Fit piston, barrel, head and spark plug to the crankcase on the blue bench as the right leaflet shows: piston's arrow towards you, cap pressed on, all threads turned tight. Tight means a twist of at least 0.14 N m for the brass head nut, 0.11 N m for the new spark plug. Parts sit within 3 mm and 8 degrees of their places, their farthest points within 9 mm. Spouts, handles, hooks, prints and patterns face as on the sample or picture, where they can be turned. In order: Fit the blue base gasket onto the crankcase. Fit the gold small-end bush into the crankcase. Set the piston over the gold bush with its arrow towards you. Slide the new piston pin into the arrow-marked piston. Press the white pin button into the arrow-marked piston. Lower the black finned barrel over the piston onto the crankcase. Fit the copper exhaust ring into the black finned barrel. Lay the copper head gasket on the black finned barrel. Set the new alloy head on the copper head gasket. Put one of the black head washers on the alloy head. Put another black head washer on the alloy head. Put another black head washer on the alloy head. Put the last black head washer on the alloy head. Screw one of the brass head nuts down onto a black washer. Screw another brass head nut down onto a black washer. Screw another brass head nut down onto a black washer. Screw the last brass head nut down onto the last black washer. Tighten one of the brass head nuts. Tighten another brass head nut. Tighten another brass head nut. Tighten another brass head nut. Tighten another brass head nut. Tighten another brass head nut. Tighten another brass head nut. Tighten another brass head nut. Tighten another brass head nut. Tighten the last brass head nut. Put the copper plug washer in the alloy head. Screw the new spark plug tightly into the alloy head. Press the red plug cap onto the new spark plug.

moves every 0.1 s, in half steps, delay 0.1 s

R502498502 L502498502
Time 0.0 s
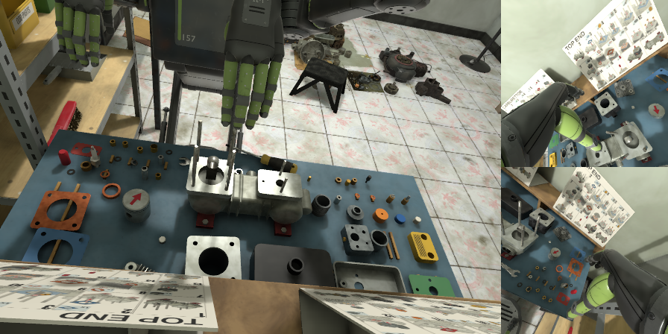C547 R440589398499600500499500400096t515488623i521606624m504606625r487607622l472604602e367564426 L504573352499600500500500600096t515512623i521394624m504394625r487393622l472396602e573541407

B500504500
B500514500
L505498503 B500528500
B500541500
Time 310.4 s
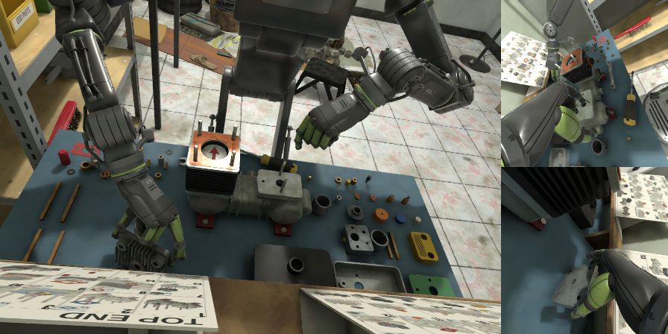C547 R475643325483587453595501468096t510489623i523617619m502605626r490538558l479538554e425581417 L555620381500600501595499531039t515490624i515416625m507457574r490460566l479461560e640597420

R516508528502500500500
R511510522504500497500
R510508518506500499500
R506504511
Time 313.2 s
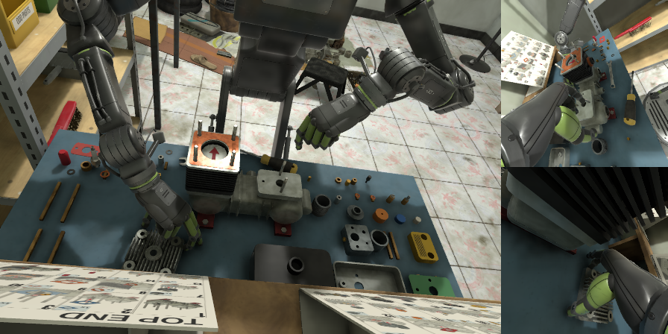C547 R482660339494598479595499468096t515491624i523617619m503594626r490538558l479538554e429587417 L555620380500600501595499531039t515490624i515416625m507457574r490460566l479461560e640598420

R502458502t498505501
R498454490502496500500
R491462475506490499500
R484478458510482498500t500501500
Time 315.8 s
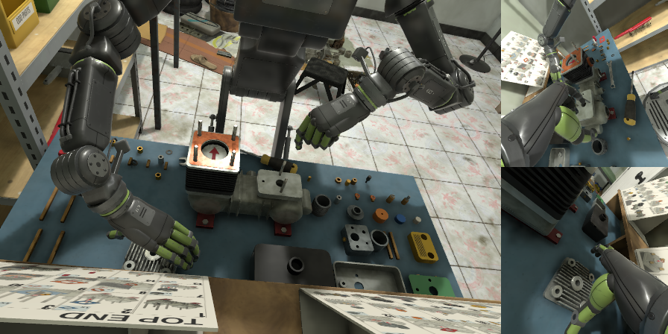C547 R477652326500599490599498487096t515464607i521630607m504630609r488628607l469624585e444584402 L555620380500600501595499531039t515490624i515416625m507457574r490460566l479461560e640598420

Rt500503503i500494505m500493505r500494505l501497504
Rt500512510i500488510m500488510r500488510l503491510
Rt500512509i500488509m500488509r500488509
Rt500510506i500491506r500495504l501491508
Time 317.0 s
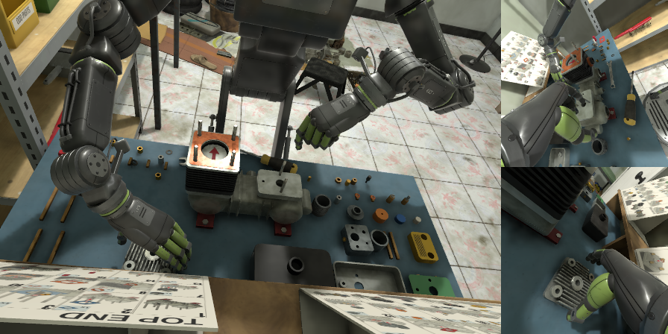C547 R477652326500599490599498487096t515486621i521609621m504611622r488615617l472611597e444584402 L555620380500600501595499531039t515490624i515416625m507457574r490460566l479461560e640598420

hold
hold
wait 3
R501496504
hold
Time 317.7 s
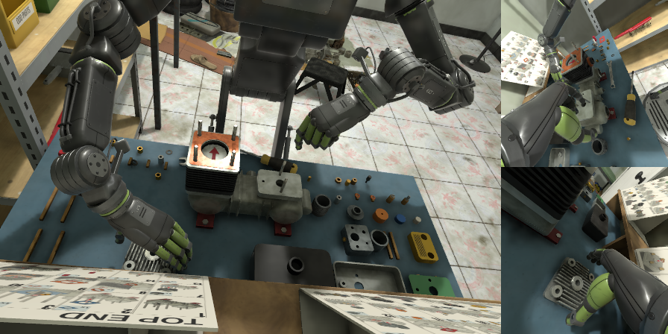C547 R477652326500599490599498487096t515480619i521613619m504614621r488615617l472611597e444584402 L555620380500600501595499531039t515490624i515416625m507457574r490460566l479461560e640598420

hold
hold
R500510502
R500522502500498500500
R500526502
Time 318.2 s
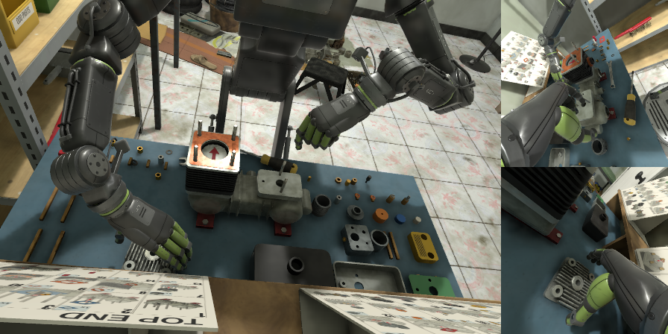C547 R477653326500599490599498487096t515480619i521613619m504614621r488615617l472611597e444584402 L555620380500600501595499531039t515490624i515416625m507457574r490460566l479461560e640597420

R503524504
R501524504
R500520502
R500510502
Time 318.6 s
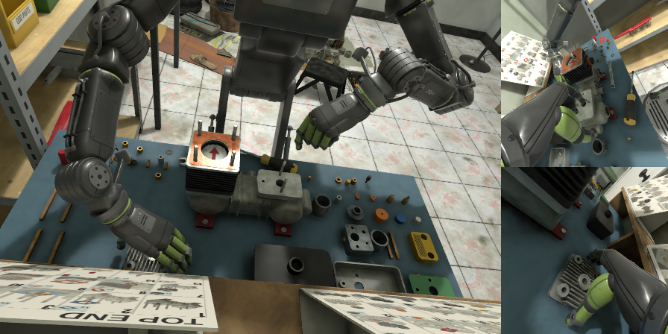C547 R477660326501599490599498488096t515480619i521613619m504614621r488615617l472611597e450587401 L555620380500600501595499531039t515490624i515416625m507457574r490460566l479461560e640598420

hold
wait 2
Rt500505503i500497502m500496503r500495503l500495503
hold
Rt500505503i500497502m500495503r500495503l500495504
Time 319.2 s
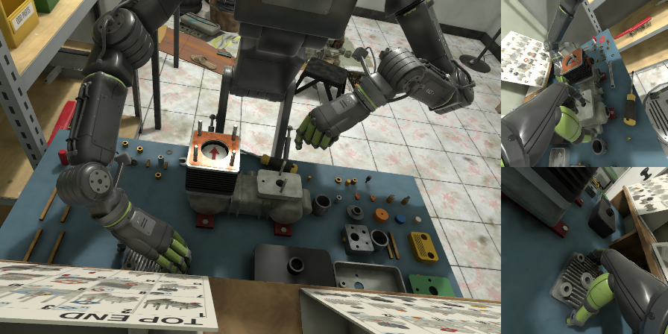C547 R477661326501599490599498488096t515482620i521612620m504612623r488612619l472608599e450587401 L555620380500600501595499531039t515490624i515416625m507457574r490460566l479461560e640598420

Rt500505502i500496502m500494502r500495502l500496503
Rt500500499i500496502m500494501r500495502
Ri500501500m500495501r500495501l500497502
Rm500494500r500494500
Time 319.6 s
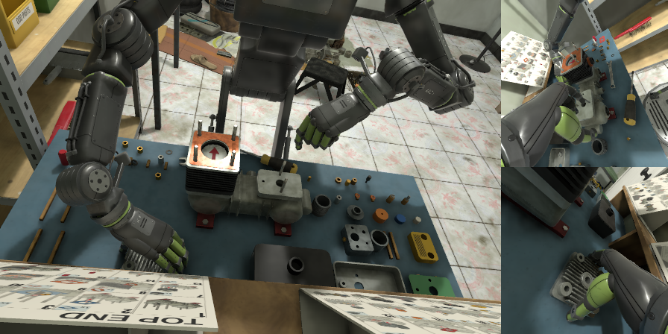C547 R477660326501599490599498488096t515485621i521609622m504605625r488606622l472603603e450587400 L555620380500600501595499531039t515490624i515416625m507457574r490460566l479461560e640598420

Rt500498499m500494500
Rt500509503i500493503m500497501r500499500l501498501
Rt501536505i499479505m500491501r500495501
Rt502560498i499466505m500483501r500491501
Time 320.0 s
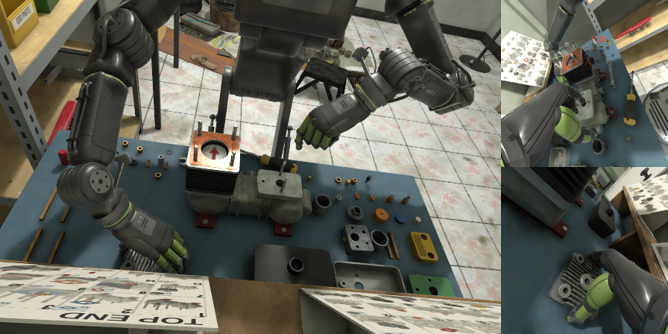C547 R477660326501599490599498488096t515486621i521608623m504602625r488602621l472601604e450587401 L556620380500600501595499531039t515490624i515416625m507457574r490460566l479461560e640598420

Rt503566493i499464503m500478500r500488502
Rt503566492i500464504m500474498r500487502l500498501
Rt503569492i500463504l500497502
hold
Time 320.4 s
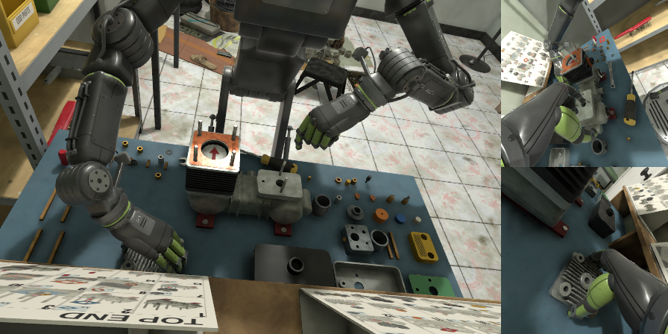C547 R477660326500599490599498488096t516490623i520605624m503602625r487602622l472600605e450587400 L555620380500600501595499531039t515490624i515416625m507457574r490460566l479461560e640598420

hold
hold
hold
R501502504
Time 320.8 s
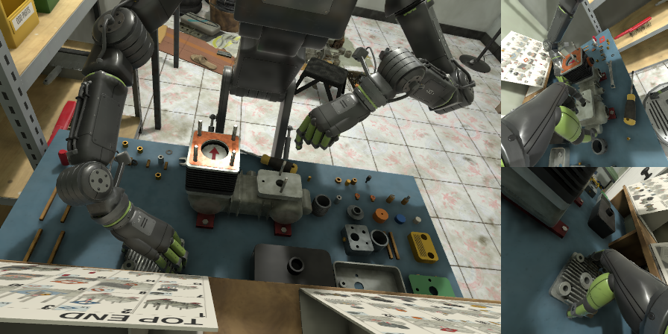C547 R477660326500600490599499488096t516489623i520606624m503602625r487602622l473597606e450587400 L556620380500600501595499531039t515490624i515416625m507457574r490460566l479461560e640598420

hold
Rt501570492r501488502
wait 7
Rt500569492m501473498l499501500
hold
hold
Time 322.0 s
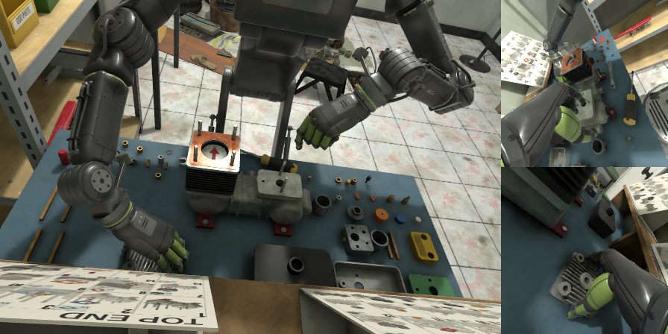C547 R478660326499600490599499488096t515488623i520606623m504603625r487603622l472597606e451587400 L556620380500600501595500531039t515490624i515416625m507457574r490460566l479461560e640598420

Rt499536504i500480505m501486501r501494501
Rt501500500i500500501m499500500r500499500l501500500
Rt501498500i500501499m500502500r500502500l501501499
Rt501498499i500502498m500504499r500504500l500503498
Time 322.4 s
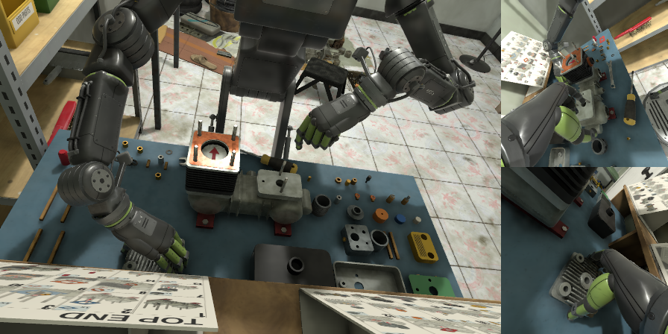C547 R478660326500600490599499488096t514486622i521609623m504603625r488603622l472597606e451587400 L556620380500600501595500531039t515490624i515416625m507457574r490460566l479461560e640598420

Rt501499500m500504499r500504499
hold
R501502504i500499501l500504498
R501506504i500495503
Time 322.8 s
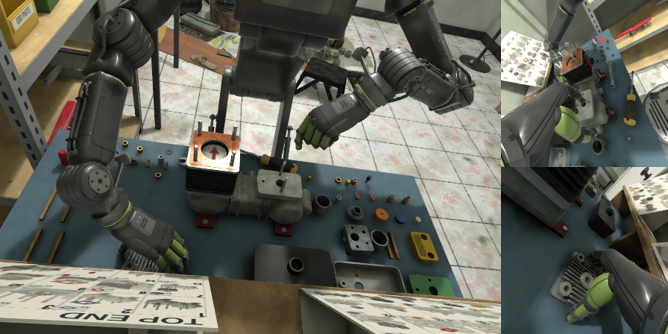C547 R477660326501599490599498488096t515482621i521611621m504608624r488608621l473598606e450587400 L555620380500600501595499531039t515490624i515416625m507457574r490460566l479461560e640598420

R503506504l499504498
Rt500502500i499493503
Rt501504501i499493503
Ri500492503l500499500
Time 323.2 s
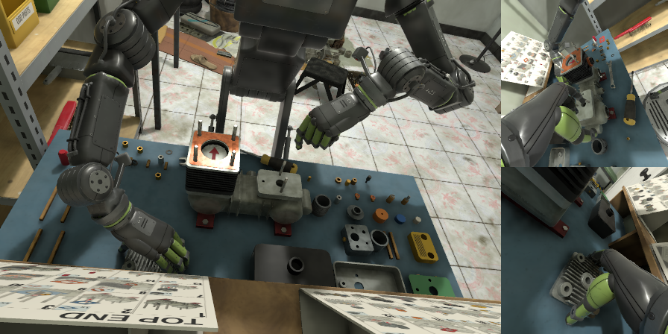C547 R478661326501599489599497488096t515481620i520610622m503608624r487608621l472602604e451587400 L556620381500600501595499531039t515490624i515416625m507457574r490460566l479461560e640597420

Rt501505501
Rt500506502i500491503
Rt499502501i501497501m501496501r500496501l500498501
Rt499500500i501499500
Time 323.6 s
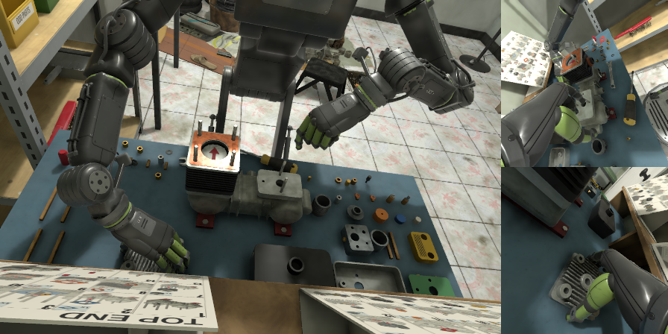C547 R478661326502599489599497488096t516484621i520607623m504608624r487608621l473598605e451587400 L556620380500600501595499531039t515490624i515416625m507457574r490460566l479461560e640598420

Rr500494501
Ri501500500m500496501r500495500
Rt499501500i500501500r500495500
Rm500501500r500502500l499505498
Rt499508502i500496501m501500500
Rl500504498
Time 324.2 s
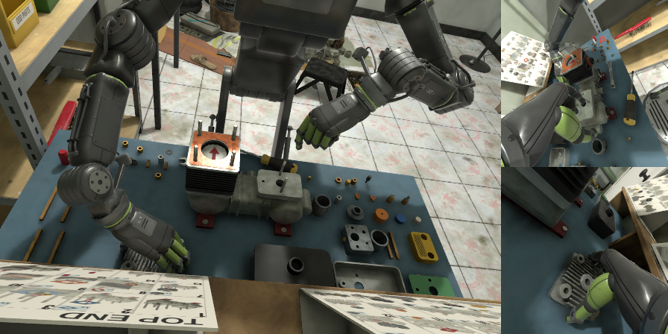C547 R478661326502599489599497488096t515483620i521609623m504607624r488602622l472599605e451588400 L556620380500600501595500531039t515490624i515416625m507457574r490460566l479461560e640598420

Rt500506502i500495501m500498500
Rt501503501m500497501r500499500
Rm500496501r500499500
R499504504
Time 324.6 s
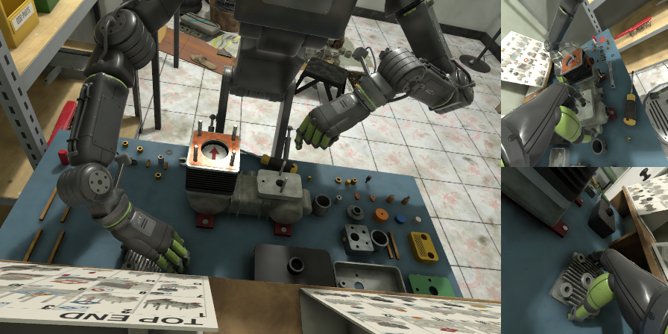C547 R478661326501599489599497488096t515487622i521607623m504608624r488603622l472602604e451587400 L556620380500600501595499531039t515490624i515416625m507457574r490460566l479461560e640598420

hold
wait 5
R499500504
R499498504
R496492503
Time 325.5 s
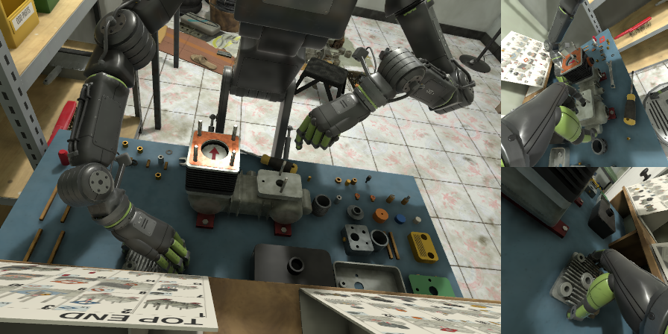C547 R478661326501599489599498488096t516487622i521608623m504607624r488604621l472602604e451587400 L556620380500600501595499531039t515490624i515416625m507457574r490460566l479461560e640598420

R496486503
R498480502i499494502m501500500r500498501
R503478504t499504501i499493503m500499501r500497501
R503484504t499505502
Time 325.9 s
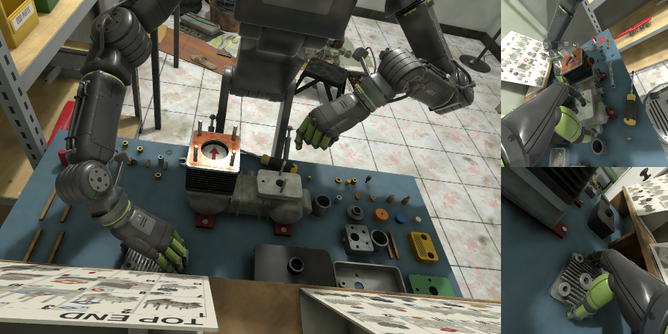C547 R477659326501599490599498488096t516488622i521606623m504605625r487604621l472602604e449587401 L555620380500600501595499531039t515490624i515416625m507457574r490460566l479461560e640598420

R500490502t499506502i500494502m500498501
Rt500508502l500499500
Rt500510502i500493502m500498500
Rt499513504i500491503m500496500r500497501l499503498
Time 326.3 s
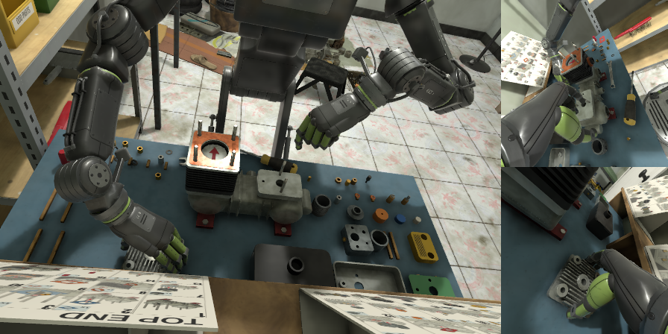C547 R477657326501599490599498488096t516488623i521604624m504604626r487603622l472601604e448586401 L555620380500600501595499531039t515490624i515416625m507457574r490460566l479461560e640598420

R500490502t499518504i500485503m500490500l499506497
R500484502t499520504
R500484502t499521504l500501499
R502482502t499523504l500498501
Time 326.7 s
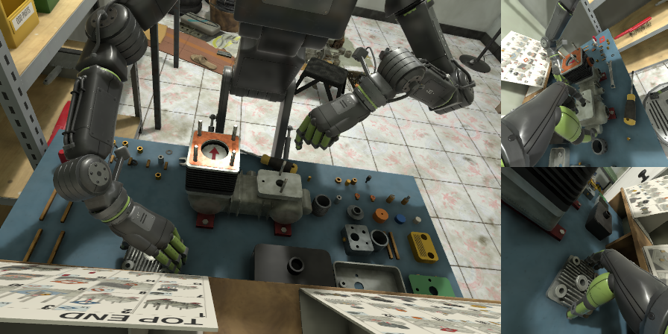C547 R477656326500599490599498488096t516488623i521601625m504601625r487601623l471606601e447586402 L555620380500600501595499531039t515490624i515416625m507457574r490460566l479461560e640598420

Rt499524504i500488502l500499501
Rt501520502i500490501m500494500r500501499l500501499
Rt501515500i500493500m500496500l500501500
Rt502514500i500494500m500496500r500500499
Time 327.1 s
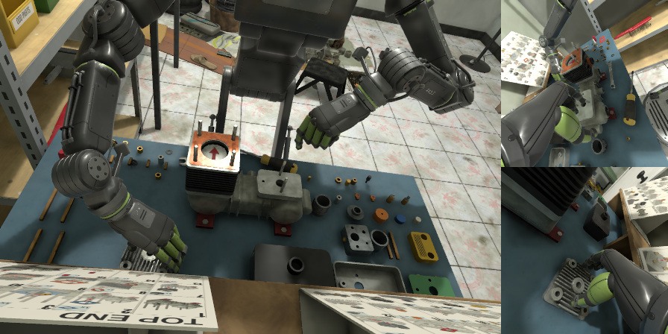C547 R477653326500599489599499488067t514509627i521589627m504593626r488600622l472605601e446585402 L556620381500600501595499531039t515490624i515416625m507457574r490460566l479461560e640598420

Rt502511499r500499500
R501500506t501501499i500501499m500504499r500502500l500501499
R501494506t501483497i500513497m500515498r500508498l500503498
Rt500467494i500523494m500521497r500512496l500504497
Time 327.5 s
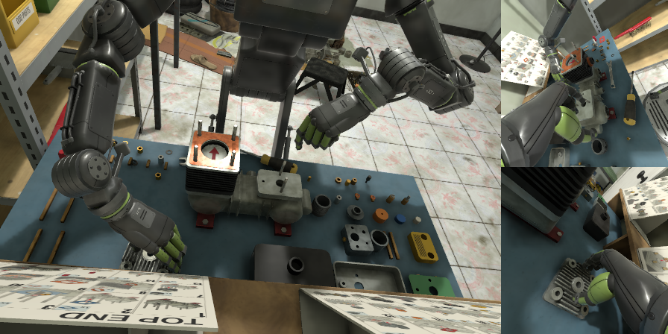C547 R477653326500599490599499488062t515514626i521589626m504593625r487602622l472606601e445585402 L556620380500600501595499531039t515490624i515416625m507457574r490460566l479461560e640598420

Rt500472494i500519495
Rm500508498
hold
hold
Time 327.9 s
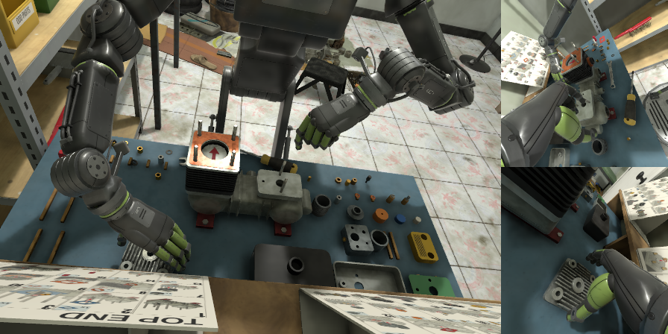C547 R477653326500599490599498488096t515483620i521611621m504612622r487613618l472610598e445585402 L555620380500600501595499531039t515490624i515416625m507457574r490460566l479461560e640598420

R496506501496500501500
R492516500492502502500
R492520502
R496520501
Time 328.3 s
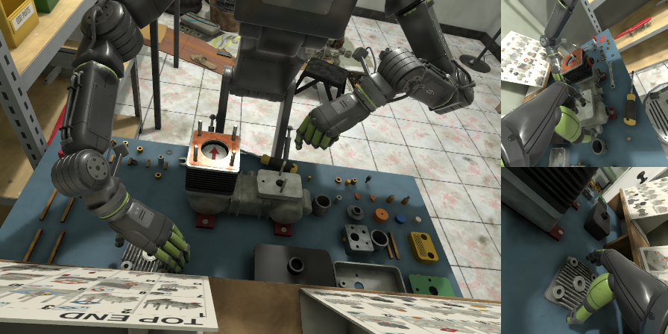C547 R476656326500599487599498487096t515482620i521611621m504613622r487613618l472610598e445586403 L555620380500600501595499531039t515490624i515416625m507457574r490460566l479461560e640598420

R500522500
R502522502
R503512504
hold
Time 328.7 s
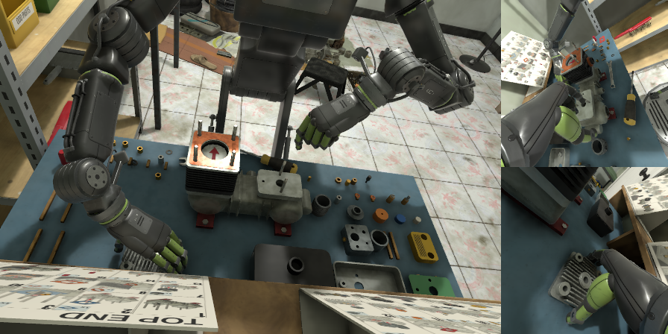C547 R476660325500599487599498487096t515482620i521611621m504613622r487613618l472610598e448588402 L555620380500600501595499531039t515490624i515416625m507457574r490460566l479461560e640598420

hold
hold
Rt500504502i500495503m500495503r500496503l500495504
Rt500505503
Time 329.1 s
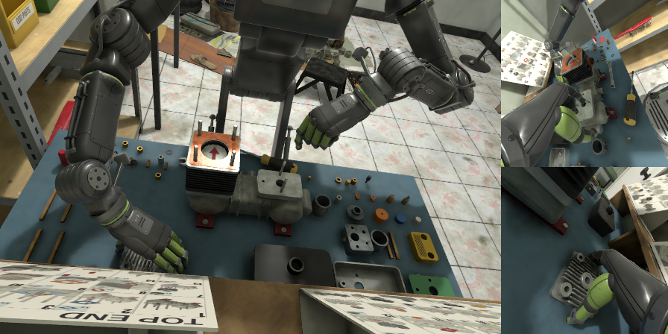C547 R476661325500599486599498487096t515482620i521611621m504612622r487613618l472610598e449588402 L555620380500600501595499531039t515490624i515416625m507457574r490460566l479461560e640598420

Rt500505503m500495503r500495503
Rt500501500i500497501m500494501r500494501l500495503
R498500502t501501500m500494500r500494501
Rm500495500r500495500
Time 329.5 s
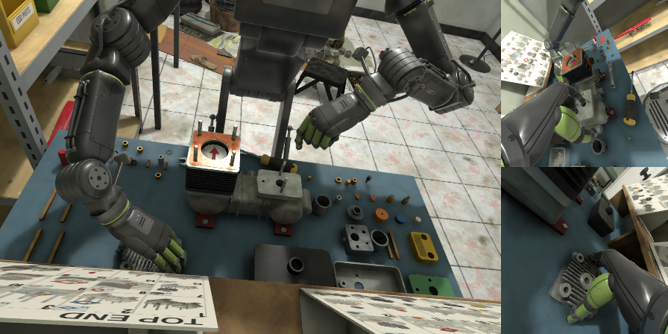C547 R476660325500599486599498487096t514483621i521611622m504606625r488606621l472604602e449588402 L556620381500600501595499531039t515490624i515416625m507457574r490460566l479461560e640598420

Rm500495500r500495500
Ri500499500m500494500r500495500
Rt500513503i500494502m500497500r500498500l500498501
Rt500540505i499480505m500490501r500495501
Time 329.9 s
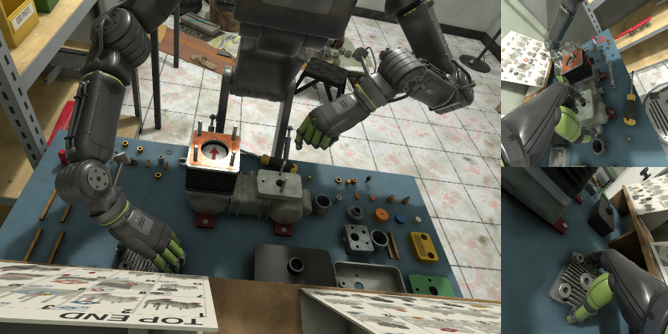C547 R476661325500599486599498487096t516483621i521608623m504601625r487601621l472602604e449588402 L556620380500600501595499531039t515490624i515416625m507457574r490460566l479461560e640598420

Rt502564497i499467505m500482501r500491501
Rt503569492i499461504m500477500r501487502
Rt502567491m501476499
Rr501486502
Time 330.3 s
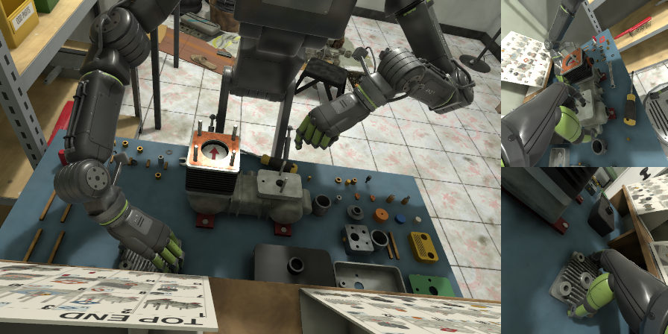C547 R476660325500599486599498487096t517491623i520606623m504603625r487602621l472600605e449588402 L555620380500600501595499531039t515490624i515416625m507457574r490460566l479461560e640598420

Rm501475499
hold
hold
hold
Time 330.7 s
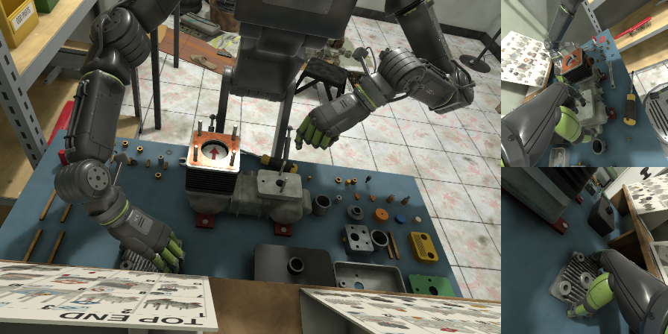C547 R476660325500599487599499487096t517490623i520606623m504603625r487603621l472600605e449588402 L556620380500600501595499531039t515490624i515416625m507457574r490460566l479461560e640598420

Rt500567491r501487502
hold
hold
Rt495527501i501487502m500485500r500485500l498510494
Rm500484500r500484500l495513492
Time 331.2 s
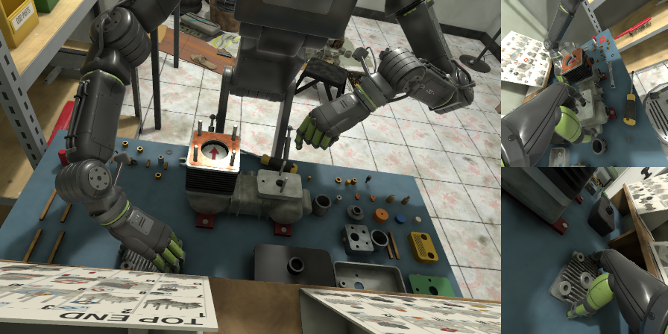C547 R476660325499599487599499487096t516489623i520606623m504603625r487603621l472600604e449588402 L556620380500600501595499531039t515490624i515416625m507457574r490460566l479461560e640598420

Rt496524501i501485503m500482500r501483501l494510493
Rr501482502l495507494
Rt495522500l496507494
Ri501486503m501483500l497507493
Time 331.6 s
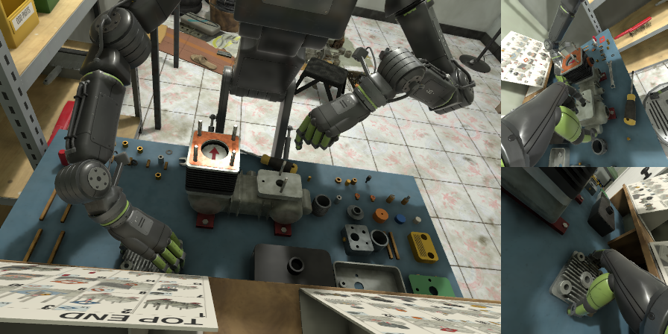C547 R476660325499599487599499487096t517492623i520606622m503604625r486603620l465614596e449588402 L555620380500600501595499531039t515490624i515416625m507457574r490460566l479461560e640598420

Rl498507493
Ri501485503l498506493
Rt494522499l498506493
hold
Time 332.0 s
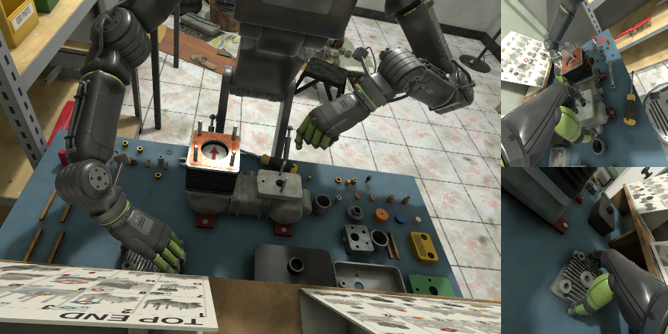C547 R476660325499599487599499487096t517494624i521608621m503606624r486605620l463620589e449588402 L556620380500600501595499531039t515490624i515416625m507457574r490460566l479461560e640598420

hold
R501492504e494494499
R501482504
R500472502
R504466501
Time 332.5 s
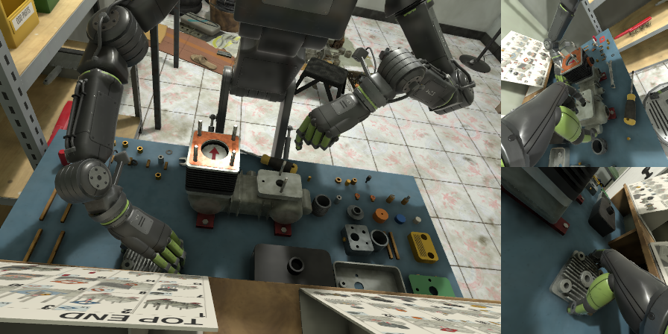C547 R476660326499599487599499487096t517494624i521608621m503606624r486605620l463621588e447587402 L555620380500600501595499531039t515490624i515416625m507457574r490460566l479461560e640598420

R503472504
hold
hold
hold
